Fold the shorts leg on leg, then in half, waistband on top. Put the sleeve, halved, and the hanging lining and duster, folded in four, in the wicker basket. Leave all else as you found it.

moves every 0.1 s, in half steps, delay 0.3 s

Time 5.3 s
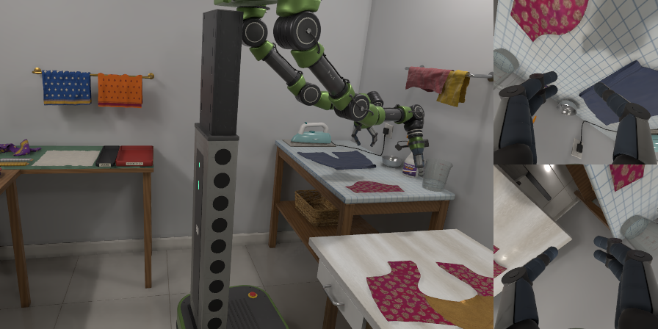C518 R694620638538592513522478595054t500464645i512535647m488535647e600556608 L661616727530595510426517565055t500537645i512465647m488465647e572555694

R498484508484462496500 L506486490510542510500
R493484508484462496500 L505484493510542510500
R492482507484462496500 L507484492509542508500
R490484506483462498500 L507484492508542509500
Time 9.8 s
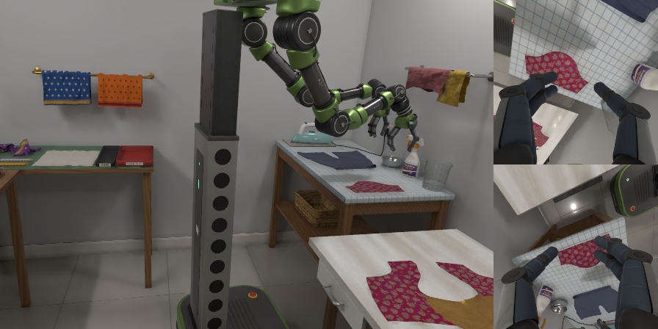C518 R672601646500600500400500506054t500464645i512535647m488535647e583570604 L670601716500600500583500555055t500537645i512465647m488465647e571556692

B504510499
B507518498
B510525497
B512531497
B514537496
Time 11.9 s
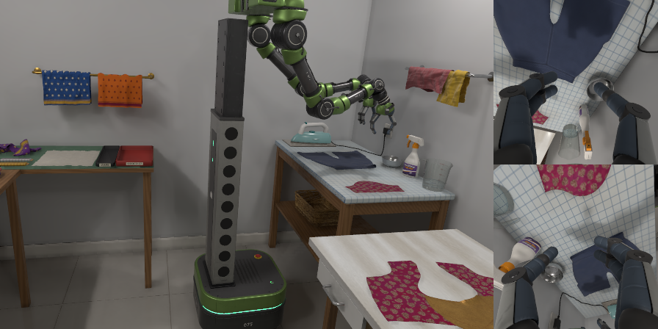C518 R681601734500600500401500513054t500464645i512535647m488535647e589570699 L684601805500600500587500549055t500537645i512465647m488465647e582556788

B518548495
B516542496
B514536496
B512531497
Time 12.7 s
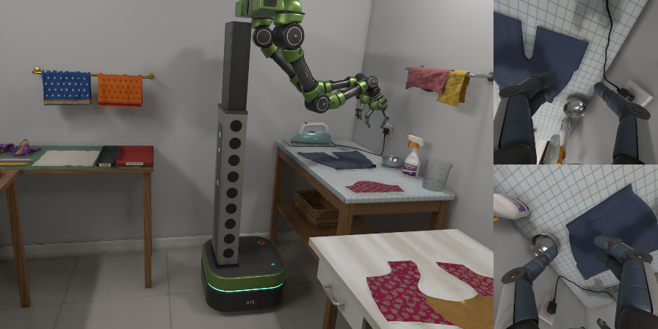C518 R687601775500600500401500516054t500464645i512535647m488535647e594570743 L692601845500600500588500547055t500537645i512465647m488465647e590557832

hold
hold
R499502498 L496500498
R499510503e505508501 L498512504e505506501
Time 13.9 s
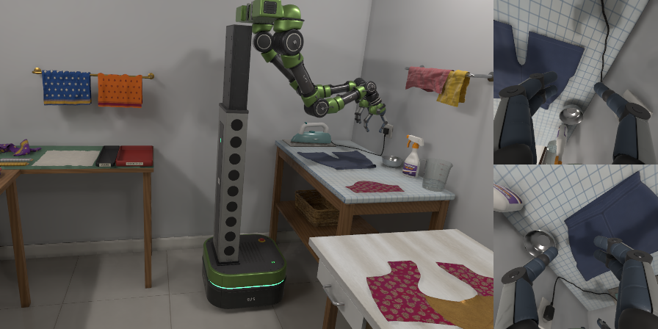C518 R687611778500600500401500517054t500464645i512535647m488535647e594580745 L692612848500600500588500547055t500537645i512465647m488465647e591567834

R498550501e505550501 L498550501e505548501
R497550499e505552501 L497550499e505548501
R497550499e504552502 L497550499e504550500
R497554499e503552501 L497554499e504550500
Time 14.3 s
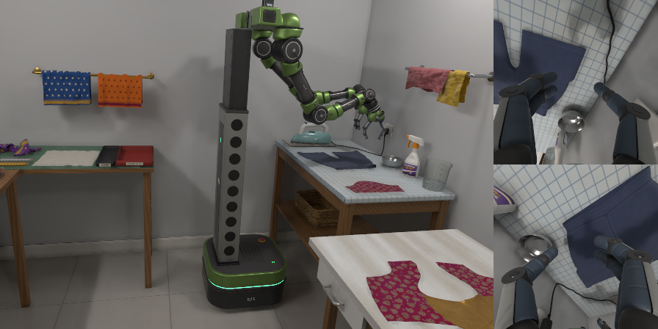C518 R687620778500600500401500517054t500464645i512535647m488535647e594587745 L692620848500600500589500547055t500537645i512465647m488465647e591573834

R497554499e503552501 L497552499e504550500
R497554499e503552501 L497552499e504550500
R497552499e504552502 L497550499e504550500
R497552499e504552502 L497552499e504550500
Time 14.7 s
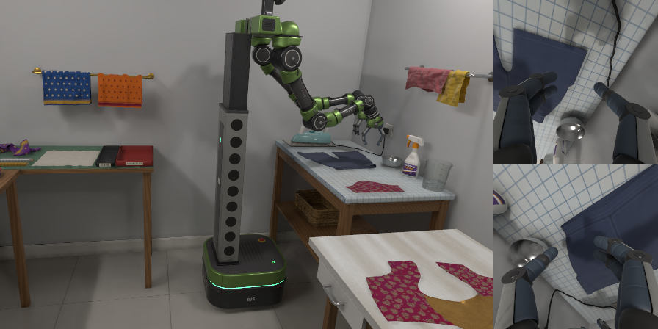C518 R687630778500600500401500517054t500464645i512535647m488535647e594599745 L692630848500600500589500547055t500537645i512465647m488465647e591585834

R497550499e505552501 L497552499e504550500
R497546499e505550501 L497546499e505550501
R497534499e506546503 L497536499e505544501
R498520501e506528503 Le505528501
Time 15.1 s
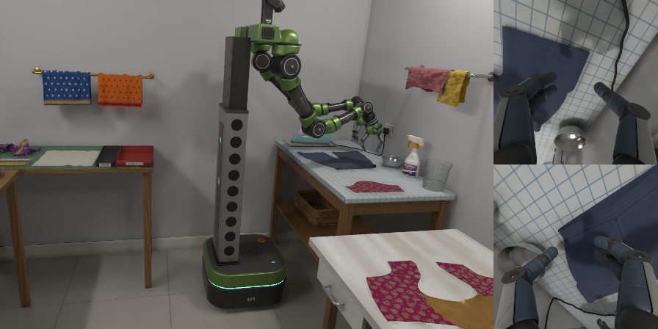C518 R687639778500600500401500517054t500464645i512535647m488535647e594608745 L692639848500600500588500547055t500537645i512465647m488465647e591594834

hold
hold
R497500499
hold
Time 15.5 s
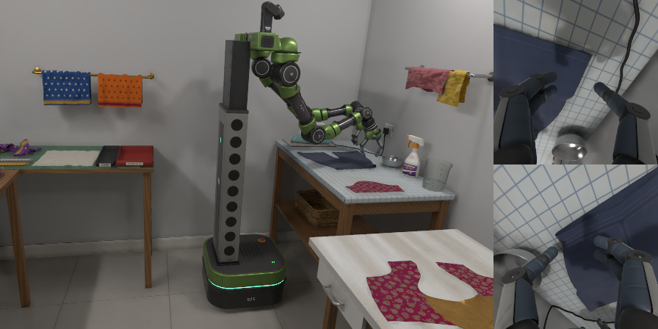C518 R687645778500600500401500517054t500464645i512535647m488535647e594614745 L692645848500600500589500547055t500537645i512465647m488465647e591600834

hold
R499500498
Rt500501500i500499500m500499500 L498500501t500499500i500501500m500501500
R499502498500498500500t500506499i500496499m500496499 L497504502t500494499i500505499m500505499
R498508501500496500500t500501500i500499500m500499500 L495508503t500499500i500501500m500501500
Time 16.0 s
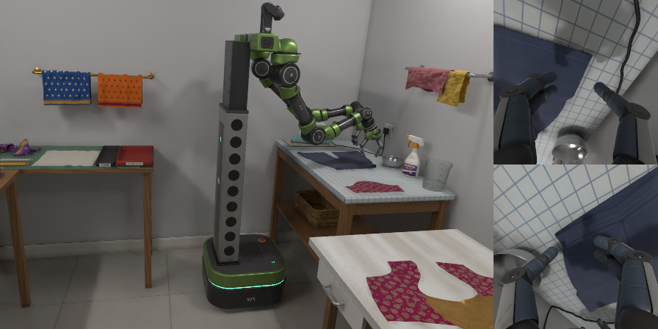C518 R687645778500600500401500517054t500464645i512535647m488535647e594614745 L692645848500600500588500547055t500537645i512465647m488465647e591600834

R498516501500490500500t500507499i500495499m500495499 L492516502t500493499i500506499m500506499
R499524503500488500500t500499501i500500501m500500501 L491522505500502500500t500501500i500499500m500499500
R501528502500484500500 L490528506i500499500m500499500
R501530502500484500500 L491530508498502501500t500503501
R501532502501482502500 L490532506498502501500
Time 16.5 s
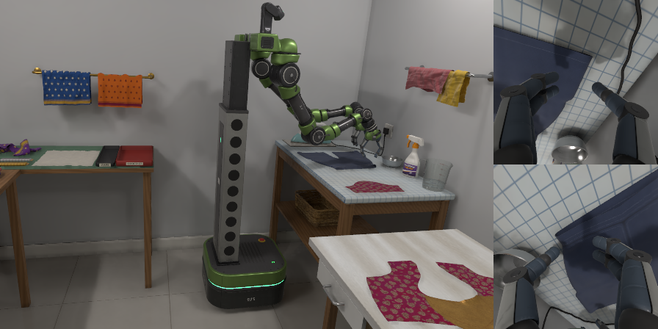C518 R687646778500600500401500514048t500467645i512533646m488533646e594614745 L692646848500600500588500547048t500533645i512468646m488468646e590600834

R499532503501482502500 L490532506
R502534503501482502500 L488534507500504500500
R502532503500482500500 L488534507
R502530503500482500500 L489532509
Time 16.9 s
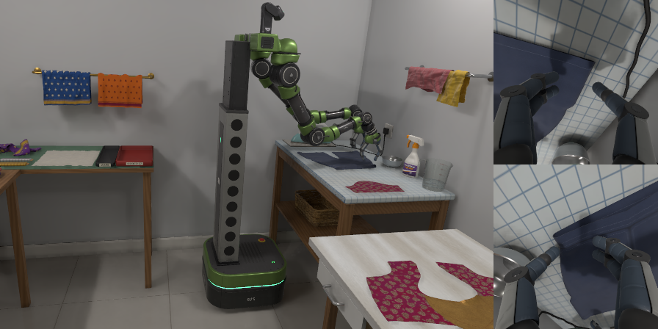C518 R688652778500600500400500504050t500466646i512533647m488533647e593615744 L691652850499600500589501545050t500534646i512467646m488467646e589602835

R501526502500484500500 L491526508500502500500
R498520501500488500500 L492520507
R498514501500492500500 L495512503
L496506500
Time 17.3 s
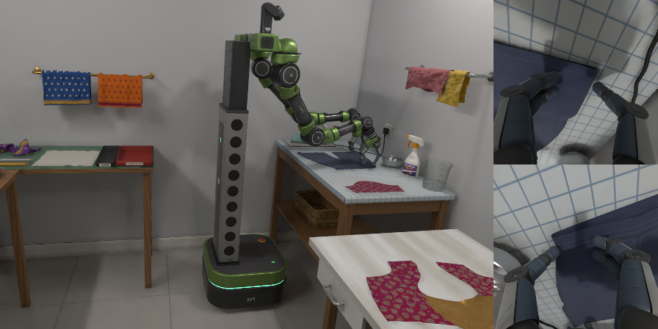C518 R688657779499600500400499493050t500466646i512533647m488533647e593615743 L689658851499600500590501544050t500534646i512467646m488467646e587604836

hold
R499500498
hold
hold
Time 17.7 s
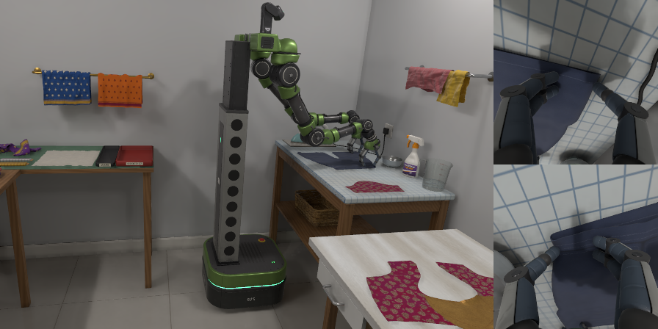C518 R688660779499600500401499489050t500466646i512533647m488533647e593615743 L689660851499600500590501543050t500534646i512467646m488467646e587604836

Ri500500499
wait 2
R498500501 L498498501
hold
Ri500499500
hold
Rt500499499m500500499
hold
Ri500499501
R500500500 L498500501
R500504500 L498504501
R497506499 L498506501
R497508499 L497506499
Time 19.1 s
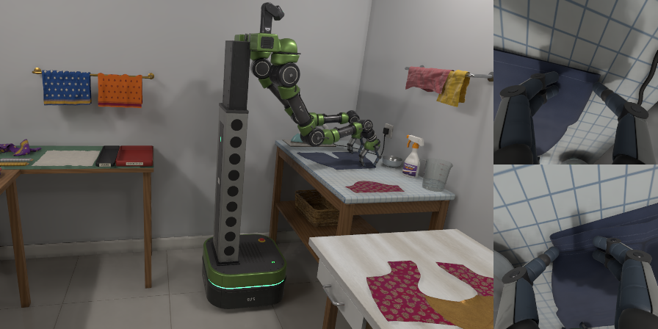C518 R689660779499600500401499489051t500466645i512533647m488533646e593615743 L689660852499600500590501543051t500535646i512467646m488467646e587604836

R497512499 L497510499
R498514501 L498512501i500500501m500500501
R498516501 L498514501
R500518500t500501501m500500501 L498516501
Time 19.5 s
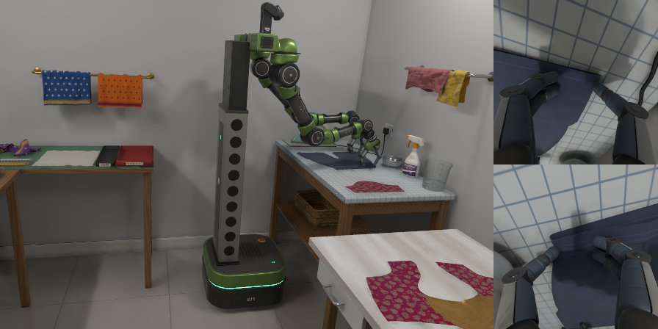C518 R689660779499600500401499488051t500465645i512533647m488533646e593615743 L688660852499600500590501544050t500534646i512467646m488467646e587604836

L498518501
hold
R497518499i500498501
hold
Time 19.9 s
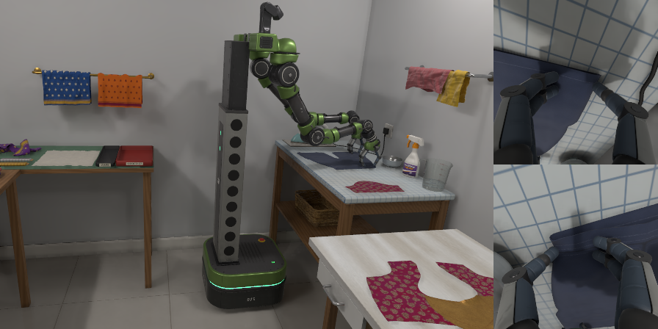C518 R689660779498600500401498488051t500466646i512534646m488533646e594615744 L689660852499600499590501544051t500534646i512467646m488467646e588603836

Lm500501501
Li500501501
Ri500497501
R497516499 L496516500
R497514499 L496514500
R497510499 L497510499
R497506499 L497506499
R497504499 L497504499
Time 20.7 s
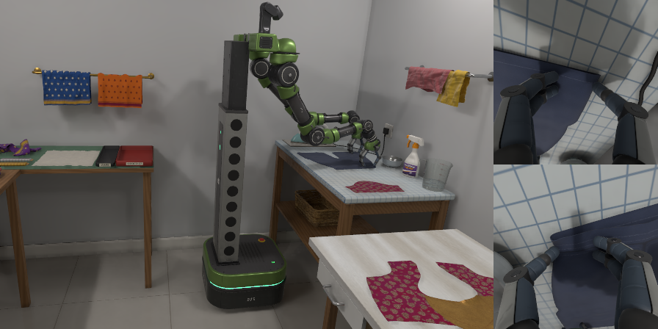C518 R689660779498600500401498488050t500466646i512534646m488533647e594615744 L689660852498600499590502544050t500534646i512467647m488467647e588603836

Rt500500499
Ri500496501
Li500502500m500502500
hold
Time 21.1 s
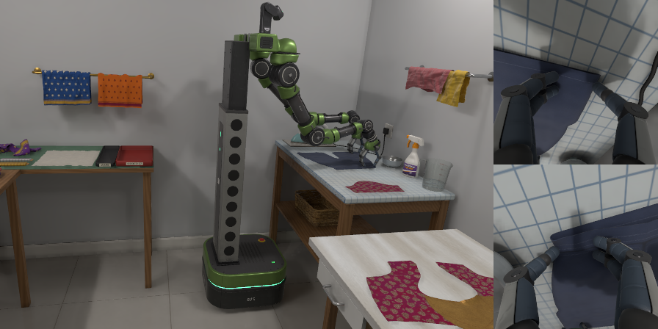C518 R689660779498600500401498489050t500466646i512534647m488533647e594615743 L689660852498600499590502544051t500534646i512467647m488467647e588603836

hold
R496504500i500497500m500499500 L496504500t500498500i500503500m500502500
Rt500507499i500493498m500494499 L495502499t500492499i500507499m500506499
R493504500t500517496i500486496m500486497 L492502498t500483496i500513497m500513497
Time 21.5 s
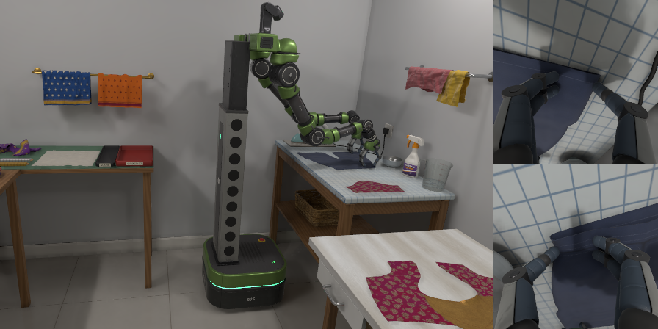C518 R688660779498600500401498489050t500466645i512533647m488533647e593615743 L689660852498600499590502544050t500534646i512467647m488467647e587604836

R493502500t500526492i500478494m500479494 L492502498t500475491i500521494m500521494
R493502500t500527490i500476493m500478493 L492502498t500476491i500521494m500521494
R492500498t500516494i500483496m500485496 L492500498t500487496i500513497m500513497
R492498498t500505501i500492500m500493500 L492498498t500499502i500504501m500504501
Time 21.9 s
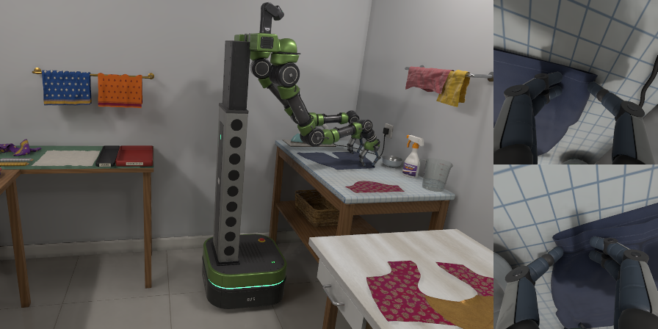C518 R688660779498600500401498489032t500476643i512526645m488524645e593615743 L688660851499600500590502544031t500523644i512475645m488475645e587604836

R492498498t500499503i500497501m500498501 L492498498t500504504i500499502m500500502
R492498498t500496504i500501502m500501502 L494498497t500507504i500496502m500497502
R492500498t500491504i500506502m500506502 L493500495t500509504i500493503m500493503
R492500498t500488505i500510503m500509503 L493500495t500511504i500491503m500491503
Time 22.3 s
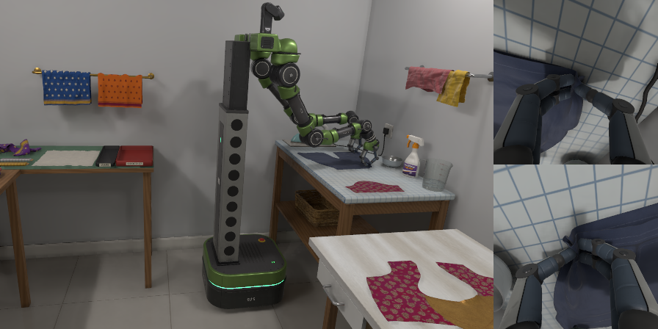C518 R687661779499600500401499489002t500491640i512511643m488511643e591616743 L687661851499600500590501543003t500509640i512489643m488489643e585606836

R493500500t500491504i500508503m500507503 Lt500507503i500494503m500494502
R491500500t500494503i500507503 L492500498i500495502m500496502
R490502499t500500501i500502502m500500501 L492500498t500499501i500499502m500500502
R490502499t500507498i500496499m500496499 L491500496t500493498i500504499m500504499
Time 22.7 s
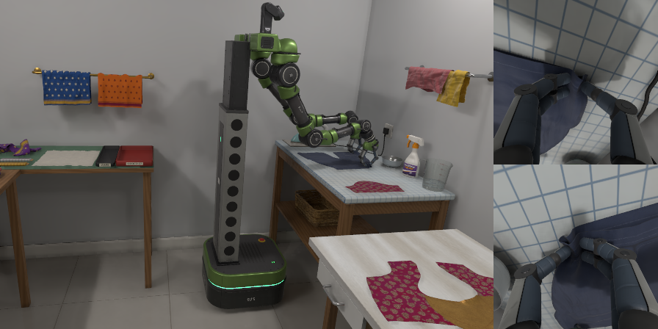C518 R686660779499600500401499489017t500482644i512516645m488517645e591617742 L686660851499600500590501543018t500518644i512484645m488483645e584606836

Rt500515494i500490496m500489496 L491502496t500483493i500512496m500512496
R492502498t500522490i500484494m500484494 L491502496t500475488i500519492m500519492
R492502498m500486495 Lt500482491i500515494m500515494
Rt500510496i500491498m500491498 L495498499t500492497i500508498m500508498
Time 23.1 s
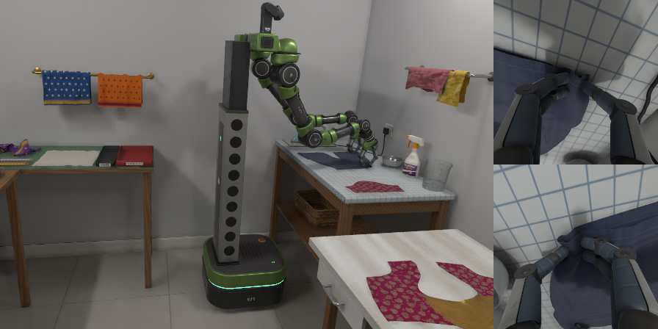C518 R685660779499600500401499489011t500486644i512514645m488514645e590617742 L685661850499600500590501543010t500513643i512487645m488486645e583607835

Rt500508497i500494498m500494498 Lt500496499i500505499m500505499
R497498499t500506498i500495499m500496499 Lt500498501i500503500m500503500
Rt500504500i500497500m500498500 Lt500500501i500501500m500501500
Rt500502500i500499500m500499500 Lt500502502i500500501m500500501
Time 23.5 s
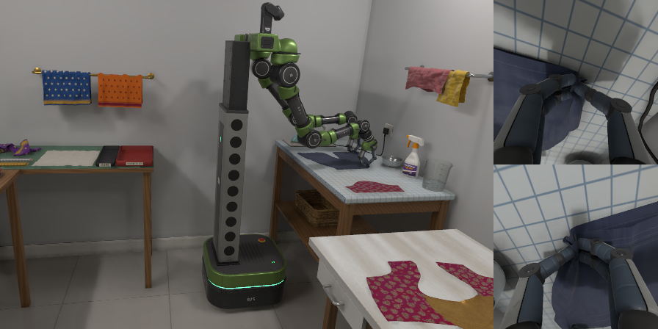C518 R684661779499600500401499489002t500490642i512509644m488510644e589618742 L684661850499600500590501543000t500506641i512492644m488492644e583608835

Rt500500501i500500501m500500501 Lt500503502i500499501m500499501
Rt500507497i500494498m500494498 Lt500496499i500504499m500504499
Rt500517491i500486494m500486494 Lt500485492i500513494m500513494
Rt500525485i500480490m500480490 Lt500477486i500519490m500519490
Lm500519490
L498498501m500518491
R498498501 L497496499i500518491
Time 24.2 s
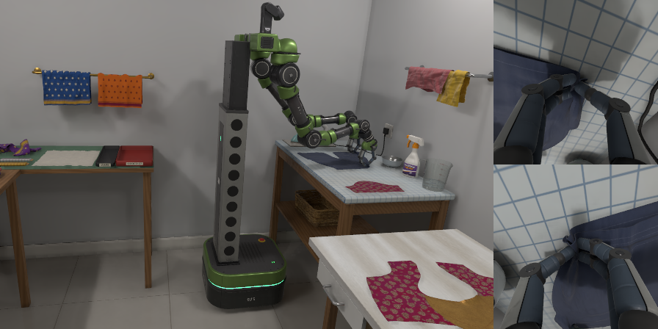C518 R684660779499600500401499489002t500490643i512509645m488509645e589618742 L684661850499600500590501543000t500507642i512493644m488493644e583608835

R498496501501500497500 L497490499499500498500
R497492499 L497484499501500497500
R497486499501500495500 L497474499501500495500
R495482499503500494500 L495466499502500492500
R493478500504500491500 L490458499504500491500
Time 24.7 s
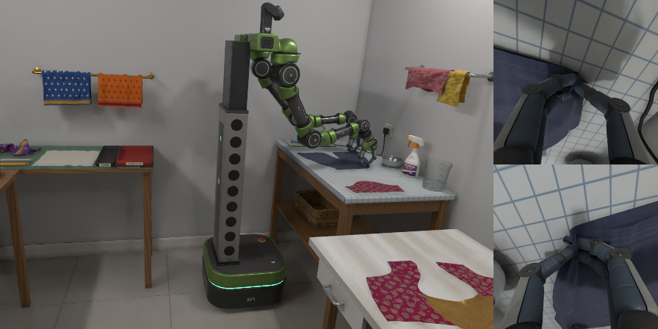C518 R684660779499600500401499489001t500491643i512509645m488509645e589618742 L684660850499600499590501543000t500506642i512493644m488493644e582608835

R492474498503500489500 L486452496503500489500
R489470497503500489500 L481444495503500489500
R486468496504500486500 L475442493504500486500
R484468496504500486500 L470440492504500486500
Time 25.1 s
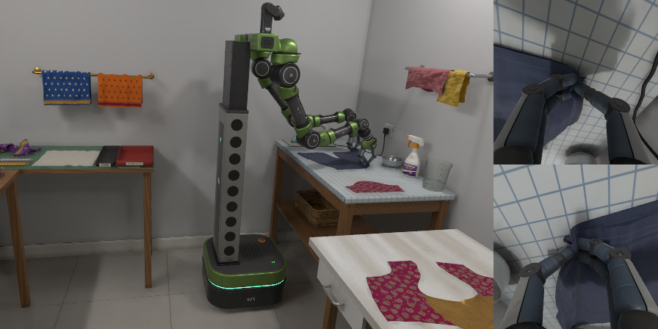C518 R684658779503600502401503489001t500491643i512509645m488509645e586619741 L684654850503600501590496543000t500506642i512493644m488493644e579611835

R481470495504500486500 L465442490504500486500
R478470494504500486500 L461442488505500488500
R477472492505500485500 L455444486505500488500
R474472492505500485500 L450448485505500488500
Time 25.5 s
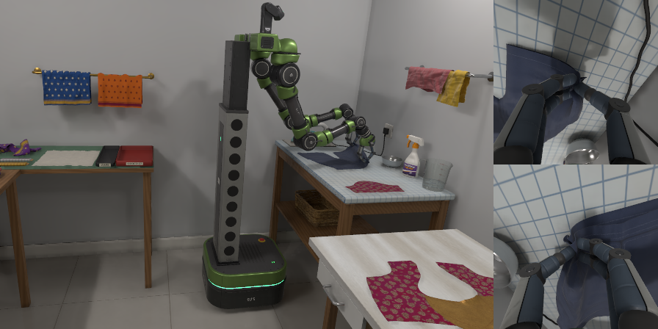C518 R682653778509599503401510489001t500491643i512509645m488509645e583621740 L681646849510599503590490543000t500506642i512493644m488493644e575614834

R472474491505500485500 L447450484505500485500
R470476492504500486500 L442456483504500486500
R469476490504500486500 L439458482504500486500
R467478491504500486500 L436462481504500486500
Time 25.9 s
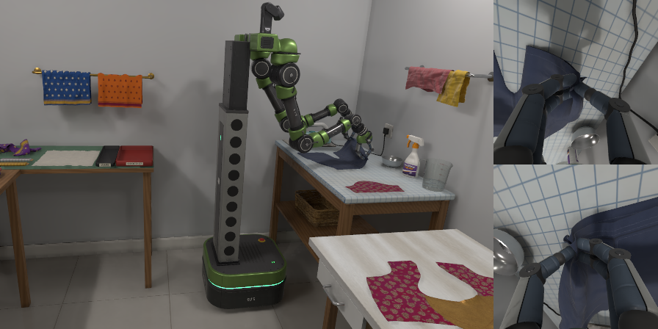C518 R679648777519598507402519489001t500491643i512509645m488509645e576625737 L673636846518598506588481543000t500506642i512493644m488493644e566619832

R466480489504500486500 L434466480504500486500
R464484489504500486500 L430472478504500486500
R463486487504500486500 L428474479505500488500
R461488488505500485500 L427480477505500488500
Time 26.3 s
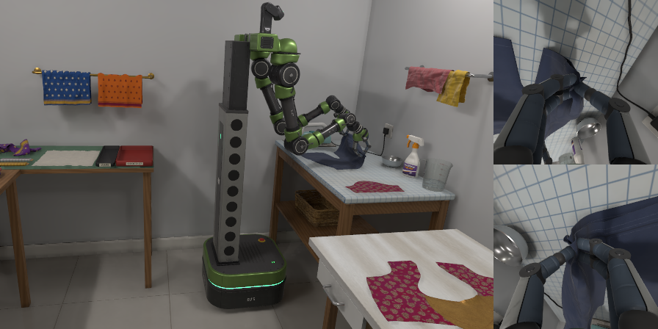C518 R674644776526596509404527490001t500491643i512509645m488509644e569627734 L663629843527596508586472542000t500506642i512493644m488493644e557624830

R462490490505500485500 L425484478505500485500
R462492490505498485500 L427488477504500486500
R464494489504498486500 L428492479505500488500
R466496489503500489500 L434496480503500489500
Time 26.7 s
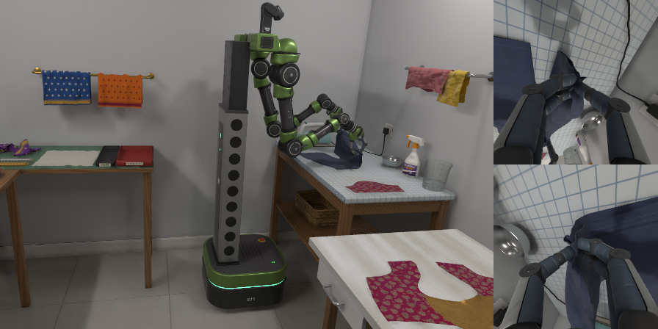C518 R668642774534593512407535491001t500491643i512509645m488509644e560629730 L652625839534593511584465541000t500506642i512493644m488493644e545628829

R472498491504500491500 L442500483503500489500
R475500493502500492500 L453502486504500491500
R480500493502500492500 L461502488503500494500i500518491
R484500496 L470502492501500495500
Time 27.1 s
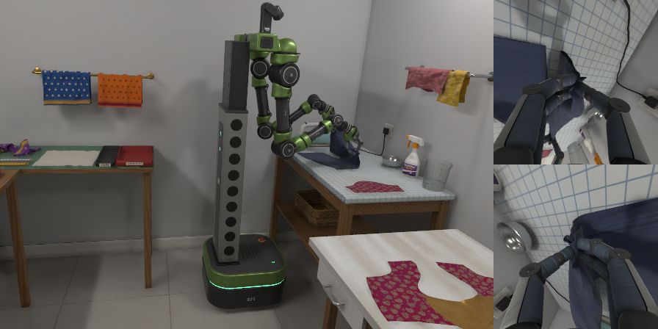C518 R662641772541590514410542491001t500491643i512509645m488509644e552630726 L641624836541590513581457540000t500506642i512493644m488493644e531630829

R489500497 L478502494
R492500498501500497500 L486502496
hold
hold
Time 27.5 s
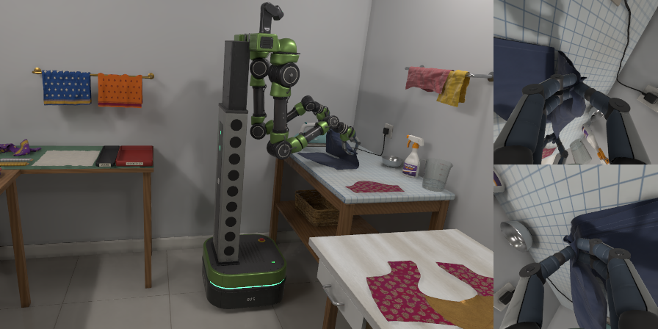C518 R659641771544588515411546492001t500491643i512508645m488509644e548631724 L635624834545588515579453540000t500506642i512493644m488493644e524631830

hold
hold
L497498499
hold
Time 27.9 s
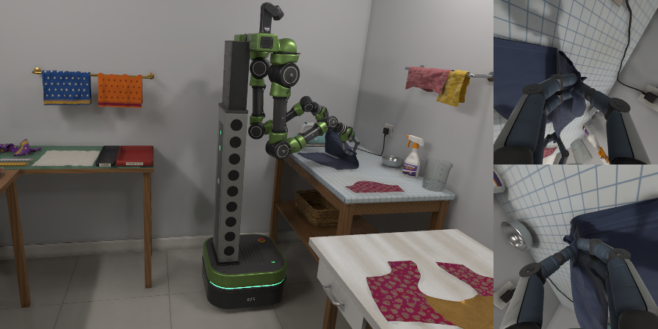C518 R659641771545588515412546492001t500491643i512508645m488509644e547631723 L634625834545588515579453540000t500506642i512493644m488493644e523631830

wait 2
L495500499
R495500499501500497500 L491500496501500497500
R491500496 L483502494502500496500
R485500495501500495500 L473504493501500495500
R481502495503500494500 L463508491503500494500
R475504493504500491500 L455510486502500492500
R473506493503500489500 L447516484503500489500
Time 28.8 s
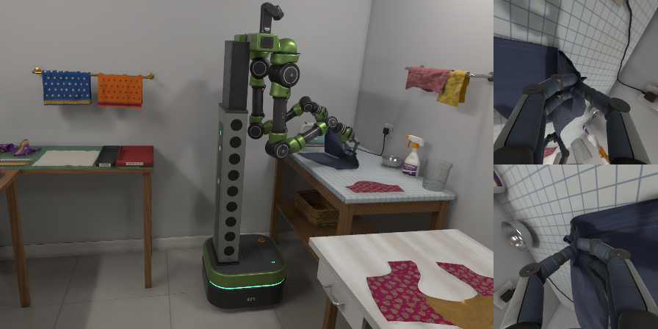C518 R659641771546588516412547492001t500491643i512508645m488509644e546631723 L633625833546588515579452540000t500506642i512493644m488493644e521631830

R469510490504500486500 L441524481504500486500
R469512490504500486500 L437528483504500486500
R467514491505500485500 L439534482504500486500
R470516492505500485500 L442536483504500486500
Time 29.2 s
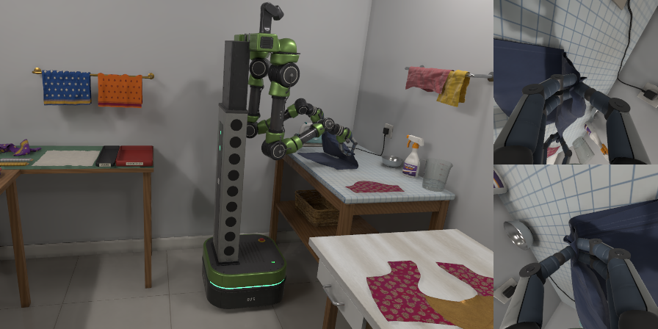C518 R655642769550585517415552493001t500491643i512508644m488509644e539630719 L625627831550585517576448539000t500506642i512493644m488494644e508630834

R472518491505500485500 L444540483505500485500
R474520492504500486500 L450544485505500485500
R475522493504500486500 L454548487505500485500
R478522494504500486500 L459550489504500486500
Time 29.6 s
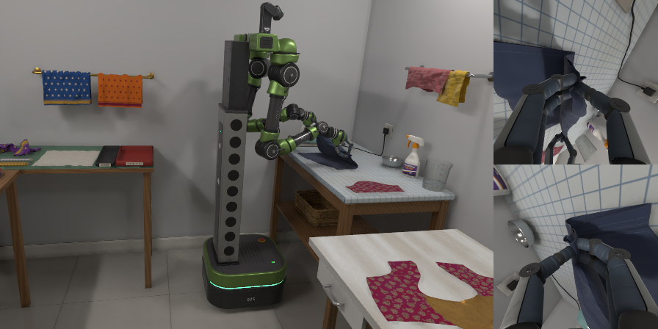C518 R650645768557580520419559495001t500491643i512508644m488509644e530629713 L615633828557580519571441537000t500506642i512493644m488494644e494626842

R481524495505500485500 L464552489504500486500
R485524495505500485500 L470552492504500486500
R486526496504500486500 L475552493504502486500
R489524497504500486500 L481550495505500488500
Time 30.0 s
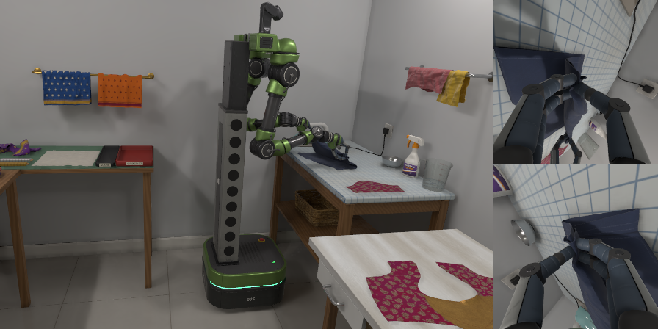C518 R646648767563575522424565496001t500491643i512508644m488509644e524627709 L608641826563575521566434536000t500506642i512493644m488494644e487622851

R492522498503500489500 L486546496503500489500
R495518499504500491500 L492538498504500491500
R496514500502498492500 L495530499
R498508501 L497522499502500496500
